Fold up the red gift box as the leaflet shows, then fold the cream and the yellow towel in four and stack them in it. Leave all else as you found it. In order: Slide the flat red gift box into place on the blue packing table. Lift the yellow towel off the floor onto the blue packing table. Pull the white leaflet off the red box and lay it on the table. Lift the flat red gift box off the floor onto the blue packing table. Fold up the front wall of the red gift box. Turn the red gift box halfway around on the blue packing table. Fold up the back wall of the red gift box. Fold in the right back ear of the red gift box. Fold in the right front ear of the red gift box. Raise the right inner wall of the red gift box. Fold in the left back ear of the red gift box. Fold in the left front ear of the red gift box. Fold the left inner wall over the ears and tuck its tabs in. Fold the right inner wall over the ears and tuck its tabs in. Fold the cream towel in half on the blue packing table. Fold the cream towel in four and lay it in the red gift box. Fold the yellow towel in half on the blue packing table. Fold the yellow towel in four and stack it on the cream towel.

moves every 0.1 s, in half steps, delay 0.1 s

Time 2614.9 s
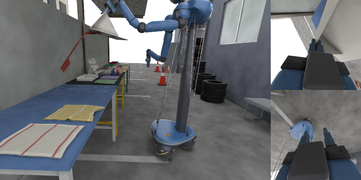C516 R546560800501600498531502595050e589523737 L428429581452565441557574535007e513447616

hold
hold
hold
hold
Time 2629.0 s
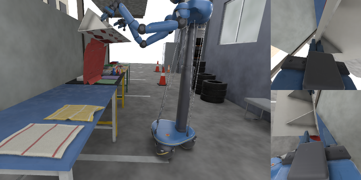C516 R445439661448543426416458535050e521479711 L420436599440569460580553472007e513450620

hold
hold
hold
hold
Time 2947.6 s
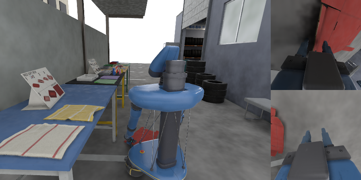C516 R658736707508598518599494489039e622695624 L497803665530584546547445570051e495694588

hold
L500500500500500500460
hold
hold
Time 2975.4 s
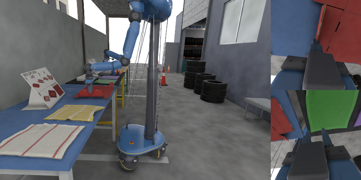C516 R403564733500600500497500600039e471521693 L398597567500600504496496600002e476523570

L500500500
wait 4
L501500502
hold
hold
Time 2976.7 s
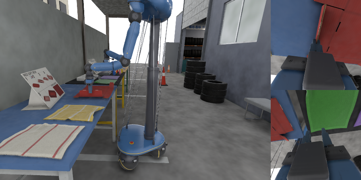C516 R403564733500600500497500600039e470523693 L399597567500600504496496600002e477525570

Re493530504 Le506532501
Re493528504 Le506532501
Re493524504 Le504528500
R502500499e495518503 Le503520501
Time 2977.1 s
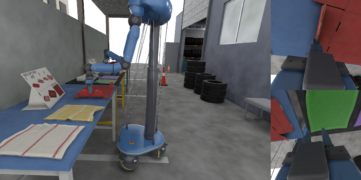C516 R403564733500600500497500600039e469529694 L399597567500600504496496600002e478532570

hold
R500500500
L500502500
hold
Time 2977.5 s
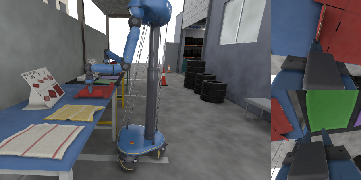C516 R403564733500600500497500600039e469530694 L399597567500600504496496600002e478533570

hold
L500500500
R500502500
R500508500e500510500 L500498500e503510501
R500514500e500516500 Le503518501
R500518500e500522500 Le503522501
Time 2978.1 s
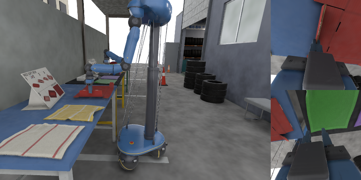C516 R403566733500600500497500600039e469532694 L399597567500600504496496600002e478535570

R500524500e500526500 Le502526499
R500530500e500530500 Le500532500
R501534502e500534500 Le500534500
R501536502e500538500 Le500538500
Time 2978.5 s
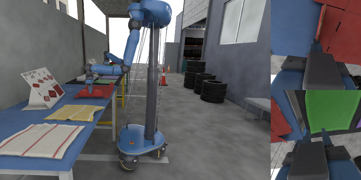C516 R403571733500600500497500600039e469536694 L399597567500600504496496600002e478539570

R500538500e500540500 Le500540500
R500540500e500540500 Le497540499
R500540500e500540500 Le497538499
R502540499e500540500 Le496538500
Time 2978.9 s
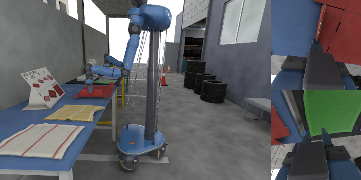C516 R403581733500600500497500600039e469547694 L399597567500600504496496600002e477550570

R502536499e500540500 Le494538499
R500534500e498538501 Le493538500
R500532500e498534501 Le494534499
R500528500e500528500 Le496528500
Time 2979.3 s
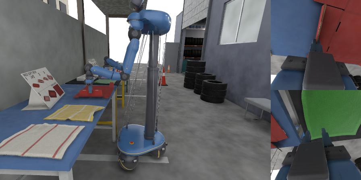C516 R403589733500600500497500600039e469556694 L399597567500600504496496600002e476558570

R500522500e500522500 L500502500e497522499
R500516500e500516500 Le497516499
R500510500e500512500
hold
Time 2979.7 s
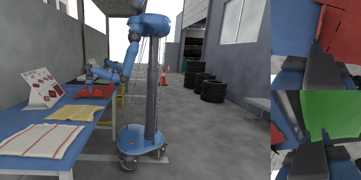C516 R403593733500600500497500600039e469560694 L399597567500600504496496600002e475562570

hold
hold
R502502499
hold
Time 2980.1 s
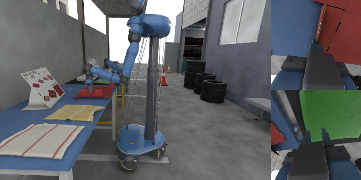C516 R403594733500600500497500600039e469560694 L399597567500600504496496600002e475562570

R500500500500500500510 L500502500500500500540
L500500500500500500540
L500500500499500503540
L500500500498500501540
L500500500500500500540
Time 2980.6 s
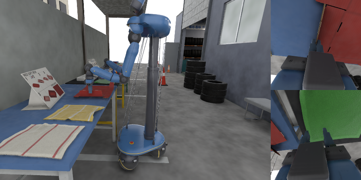C516 R403594733500600500497500600049e469560694 L399598567500600504496496600020e475562570

L500500500500500500529
hold
hold
hold
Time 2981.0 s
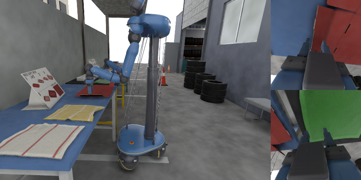C516 R403594733500600500497500600049e469560694 L398597567500600503496497600052e475562570

hold
hold
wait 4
R495500492500496500500 L501496497
R490500480501490502500 L501492497501500502500
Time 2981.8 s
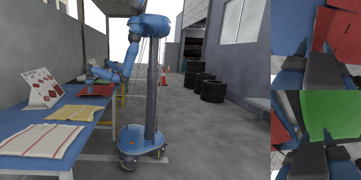C516 R403594733500600500497500600049e469560694 L399597567500600503496497600057e475562570

R482500469501484502500 L499486498500500504500
R476500458501480502500 L499482498499500506500
R470500448500474504500 L498478501500500507500
R463500438500468504500 L500476507498500508500
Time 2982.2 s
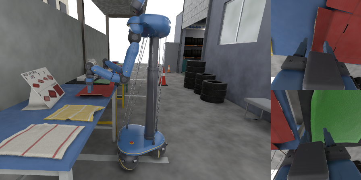C516 R397594723498600501480498598049e468560691 L398593567496600503496496600057e476562570

R463500434500466504500 L498478515496500509500
R463500434500466504500 L497484521495500508500
R462500432500466504500 L496490524496500505500
R460498433500466504500 L498494527498500504500
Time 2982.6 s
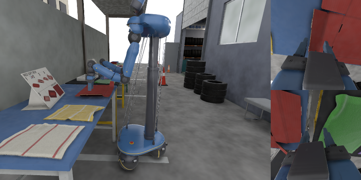C516 R389594708495600501456497590049e465560687 L398590571490599500496499600057e477562571

R461498435500466504500 L499500529
R460500433500466504500 L500504526
R462500432500466504500 L500508526
R464500433500466504500 L501510528499500498500
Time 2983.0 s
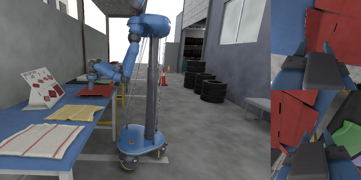C516 R380594693492600500434494575049e461558683 L397591577489599500496500600057e478563572

R466500432501468502500 L501510528500500496500
R468502428502468499500 L500510526
R470502427502466499500 L500510526501500497500
R473502427501466497500 L502510525501500497500
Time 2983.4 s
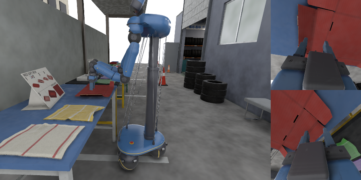C516 R373595678492600499417493555049e455556679 L398593583492600499496500600057e477562574

R472502426501466497500 L501510528501500497500
R473502424502466496500 L502512525501500497500
R475502426501466494500 L502514525501500497500
R473502427500466496500 L501518523501500497500
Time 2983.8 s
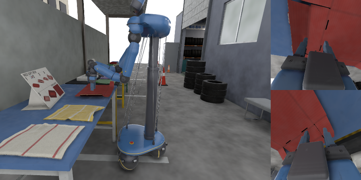C516 R367595661496600499405496532049e447551672 L398596589494600500496500600057e476562575

R472502426501466497500 L500522519501500497500
R473502427502468496500 L501522516501500494500
R475504426501468494500 L501524513
R476508425501470494500 L501524509501500497500
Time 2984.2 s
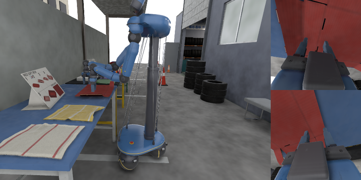C516 R360596645500600500400500507049e438544665 L398601593497600500496500600057e475562576

R482516434500478493500 L502522506501500497500
R490520447501488490500 L502520506501500497500
R495520463501496490500 L502514506
R500516474499500491500 L500510504499500498500
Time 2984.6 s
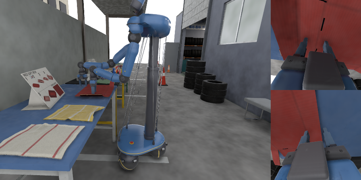C516 R358601633507600501400507495049e429534657 L398605594499600500496500600057e475562576

R501508487
hold
R500500500
hold
hold
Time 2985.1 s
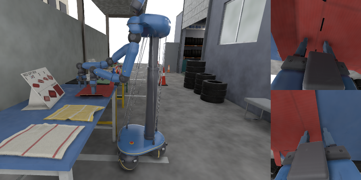C516 R358602631509600500400509496049e427531656 L398606594499600500496500600057e475562576

R500504507 L500500507
R501508513 L500500514
R501512521 L498500523502502499500
R500514526 L498502530
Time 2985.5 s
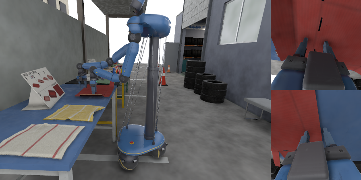C516 R358603633509600500400509496049e428532658 L398606597500600500496500600057e474562577

R499516529 L499502532
R498516527 L499504529
R499512522 L499506522
R501508516 L499508513
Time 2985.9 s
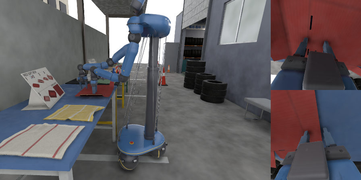C516 R357607639509600500400509496049e428534660 L398607603500600500496500600057e473561579

hold
R501502502 L500502500
hold
hold
R500498500 L502502499
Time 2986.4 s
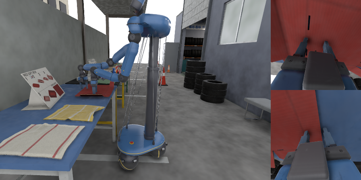C516 R358608640509600500400509496049e428534661 L397608604500600501497499600057e472561579

L502506499
L500510500
L500512500
L500510500
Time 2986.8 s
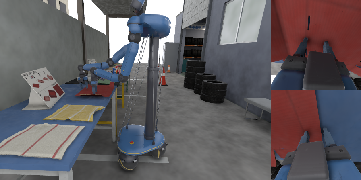C516 R358607640509600500400509496049e428534661 L397609604500600500496500600057e473561579

L500512500
L500514500
L500516500
hold
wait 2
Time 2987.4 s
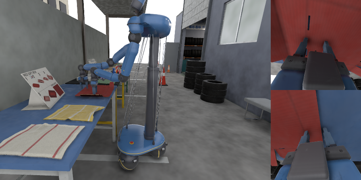C516 R358607640509600500400509496049e428534661 L397609604500600500496500600057e472561579

hold
R497504499500498500500
R496506500
R496508500
R496510500502500499500
R497510499
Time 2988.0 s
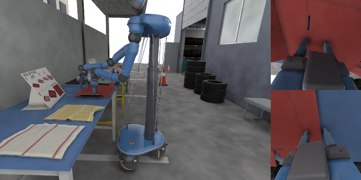C516 R358608640508600500400508495049e428533661 L397609604500600500496500600057e472561579

R497508499
R497506499
R497502499
hold
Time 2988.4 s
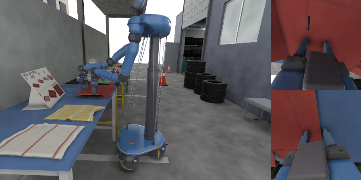C516 R358609640509600501400509495049e427532660 L397609604500600500496500600057e472561579

hold
hold
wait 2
R502502499
R507502500
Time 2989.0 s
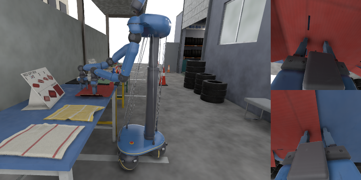C516 R358609640509600501401509495049e427533660 L397609604500600500496500600057e472561579

R509502499
R509502499
R507502500
hold
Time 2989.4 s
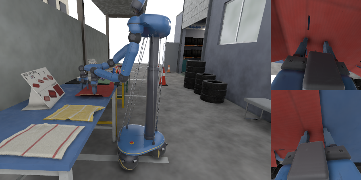C516 R360609640508600501400508495050e430536661 L397609604500600500496500600057e472561579

R503500501499500498500
R503496501
R503492501
R503490501
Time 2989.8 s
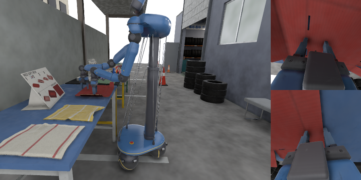C516 R360608640508600500400508495051e431537661 L397609604500600500497500600057e472561579

R504488500
R504486500
R504486500
R503486501
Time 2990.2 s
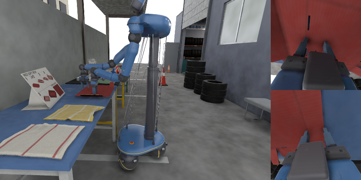C516 R361605640508600500400509495049e432538661 L397609604500600500497500600057e472561579

R504486500
R506484501
R507484500
R510484501
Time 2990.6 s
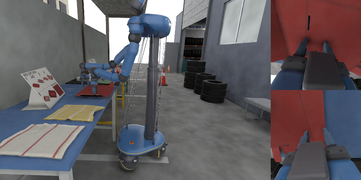C516 R363601641509600500400509495049e434540662 L397609604500600500497500600057e472561579

R509484499
R509486499
R510488501
R511490502
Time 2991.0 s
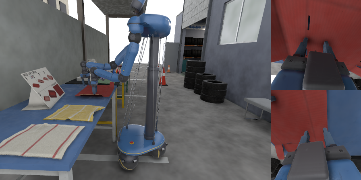C516 R365597641509600500401509495049e437542662 L397609604500600500497500600057e472561579

hold
R500500500
hold
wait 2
R497502499
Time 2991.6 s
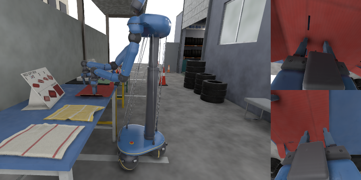C516 R367596641509600500401509495049e438543663 L397609604500600500497500600057e472561579

R496504500
hold
R496504500
hold
hold
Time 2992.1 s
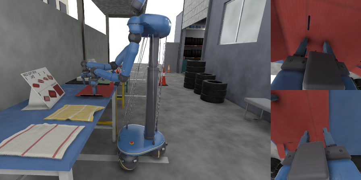C516 R366597641509600500401509495049e437543663 L397609604500600500497500600057e472561579

hold
R492502495
R487506494
R480508491500502500500
R475510490
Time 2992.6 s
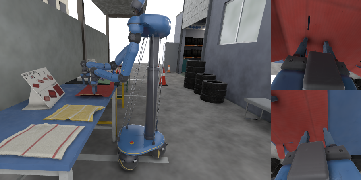C516 R365598640509600500401509495049e435541662 L397609604500600500497500600057e472561579

R470514483
R468520480
R477526479
R486530478
